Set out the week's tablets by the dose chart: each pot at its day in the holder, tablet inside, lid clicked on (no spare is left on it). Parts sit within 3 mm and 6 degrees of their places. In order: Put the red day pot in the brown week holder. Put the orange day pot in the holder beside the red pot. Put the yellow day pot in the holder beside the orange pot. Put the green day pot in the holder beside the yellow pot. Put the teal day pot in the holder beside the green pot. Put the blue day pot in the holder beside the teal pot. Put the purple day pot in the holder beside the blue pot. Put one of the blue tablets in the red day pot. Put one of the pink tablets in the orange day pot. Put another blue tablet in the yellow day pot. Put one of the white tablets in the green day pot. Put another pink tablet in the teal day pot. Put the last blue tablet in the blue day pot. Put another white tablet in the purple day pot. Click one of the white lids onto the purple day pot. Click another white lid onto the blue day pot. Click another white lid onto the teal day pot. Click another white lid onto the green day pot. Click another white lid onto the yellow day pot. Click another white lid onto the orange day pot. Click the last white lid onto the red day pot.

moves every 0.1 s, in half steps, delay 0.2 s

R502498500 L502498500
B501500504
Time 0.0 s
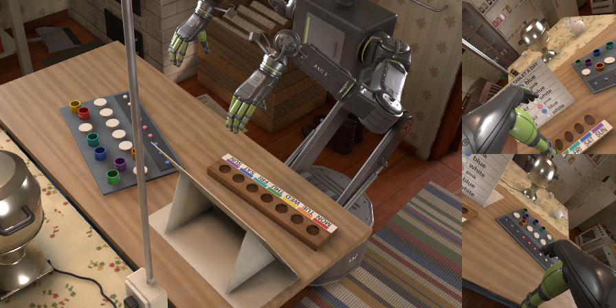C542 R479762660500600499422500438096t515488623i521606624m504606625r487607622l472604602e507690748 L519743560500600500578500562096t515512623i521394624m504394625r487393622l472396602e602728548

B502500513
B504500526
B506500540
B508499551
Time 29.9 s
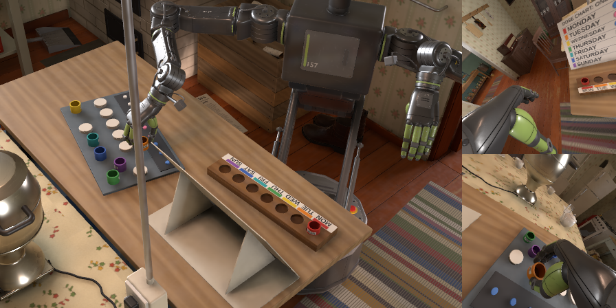C542 R449792588500600500412500453028t515526624i524567625m506570625r490543556l478542551e458738674 L622742539500600500527500596096t515512623i521394624m504394625r487393622l472396602e695731578

R602498462500494500500t501516496i499492498m500492498
R602502462502494500500t501514496i499493498
R600502461502492500500t501516495i498492498m500492497
R601500459500492498500t501518495i498491498m500491497
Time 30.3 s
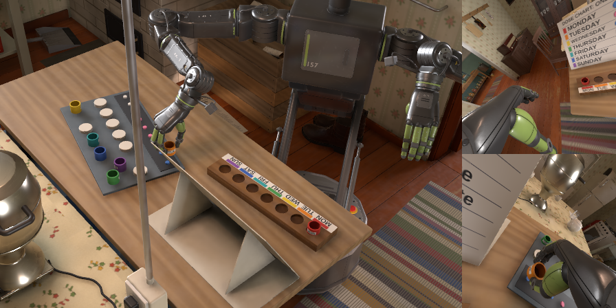C542 R471791580499600500414499448028t515526624i524567625m506570625r490543556l478542551e458739660 L622742539500600500527500596096t515512623i521394624m504394625r487393622l472396602e695731578

R600500457500492498500t501519495m500490497e518506422
R598502455500492500500t501517495m500492497e522504419
R597500450500494500500t501514496i499493498e530502415
R596500448500494498500t502516496i499492498
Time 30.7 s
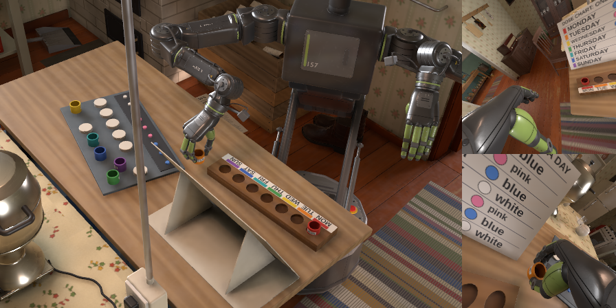C542 R492791571499600500418499443028t515526624i523567625m506570625r490543556l478542551e462741641 L622742539500600500527500596096t515512623i521394624m504394625r487393622l472396602e695731578

R594500445500492500500t502518495i499491497m500491497
R593502443500492500500t501516496i499492498m500492498
R591502441500492500500t501513497i499494498m500494498
R588500438500492500500e564500427
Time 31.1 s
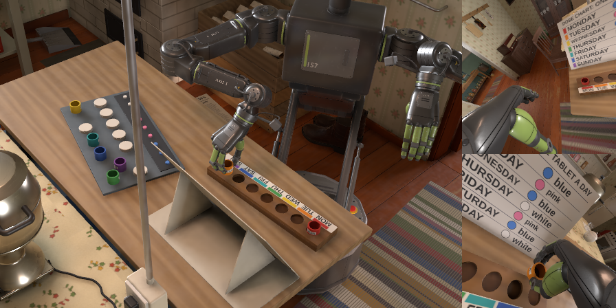C542 R513791560500600500421500439028t515526624i524567625m506570625r490543556l478542551e473743620 L622742539500600500527500596096t515512623i521394624m504394625r487393622l472396602e695731578

R586500435500494500500e564494434
R587500433500494500500t501515497m500493498
R587502433500492500500t502516496i499493499
R586500431498492500500t502518495i499492498m500491497
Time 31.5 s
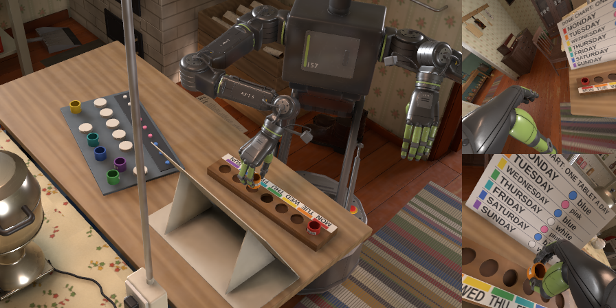C542 R532791546500600501424500435028t515526624i524567625m506570625r490543556l478542551e489743604 L622742539500600500527500596096t515512623i521394624m504394625r487393622l472396602e695731577

R583502432498492500500t502520494i498490498m500490497
R575506440498492500500i498490497e570498466
R562510450t502518495e560494474
R545520462500498500500i499491497m500491497
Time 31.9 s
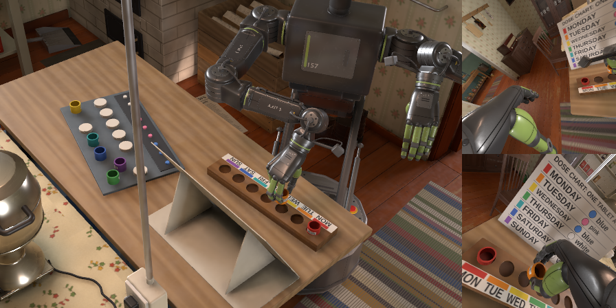C542 R550791532500600500428500431028t515526624i523567625m506570625r490543556l478542551e507743594 L622742539500600500527500596096t515512623i521394624m504394625r487393622l472396602e695731577

R529532476500498500500
R514528487t501514497i499494499m500493498
R503524495t501511497i499495499m500494498
R501512496
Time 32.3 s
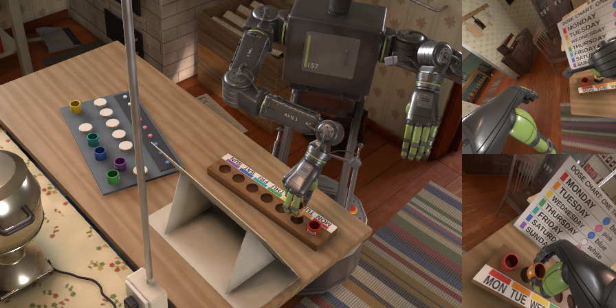C542 R557796527500600500429500430028t515526624i524567625m506570625r490543556l478542551e515745591 L622742539500600500527500596096t515512623i521394624m504394625r487393622l472396602e695731577

Rm500495498
hold
hold
Rt501513497i499493498m500493498
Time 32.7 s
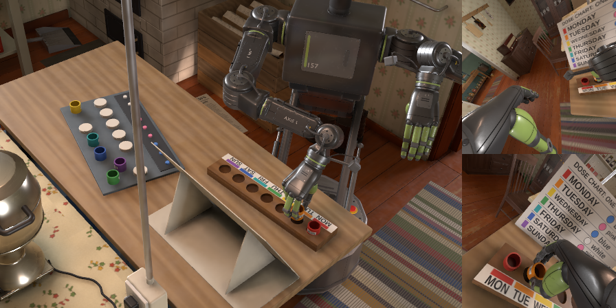C542 R557798527500600500429500430028t515526624i524567625m506570625r490543556l478542551e515746591 L622742539500600500527500596096t515512623i521394624m504394625r487393622l472396602e695731577

Rt501514497
hold
hold
R503502497
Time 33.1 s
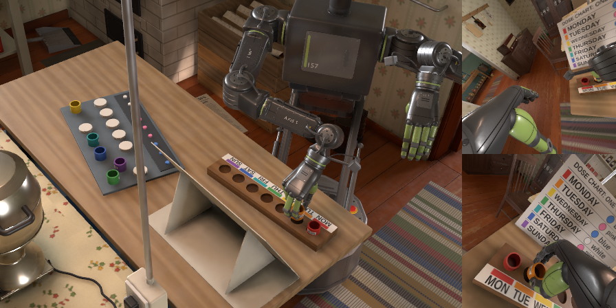C542 R557798527500600500429500430028t515526624i524567625m506570625r490543556l478542551e515746591 L622742539500600500527500596096t515512623i521394624m504394625r487393622l472396602e695731577

R505504495
R507508496
R505512497t501512497i499494499
R503514497
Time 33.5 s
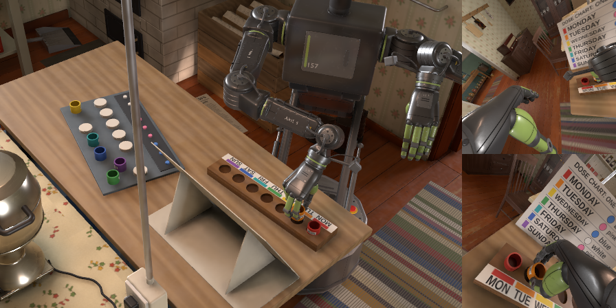C542 R558798527500600500429500430028t515526624i524567625m506570625r490543556l478542551e516746591 L622742539500600500527500596096t515512623i521394624m504394625r487393622l472396602e695731577

R501514496
R500512498m501494498
R500512498
R501512496t501511497
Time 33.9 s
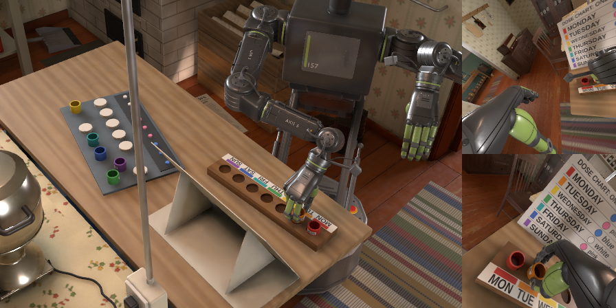C542 R558801527500600500429500430028t515526624i524567625m506570625r490543556l478542551e516748591 L622742539500600500527500596096t515512623i521394624m504394625r487393622l472396602e695731577

R501512496i499495498m500495498
R500510498m500495499
hold
Rt501514496i499493498m500493498
